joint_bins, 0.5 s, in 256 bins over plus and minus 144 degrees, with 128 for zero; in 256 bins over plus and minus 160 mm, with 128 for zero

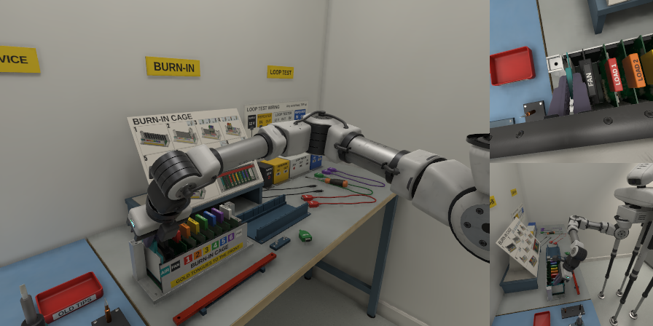R joints 20 100 -93 107 -117 83 91, 773 262 979, 57 -1 -82, -2 -100 0, 7. Torso joints 655. Base. Camera 272 482 1311, 67 -68 -29, -71 -70 1

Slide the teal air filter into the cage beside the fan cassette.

128 128 128 128 128 128 128 50 128 128 128 128
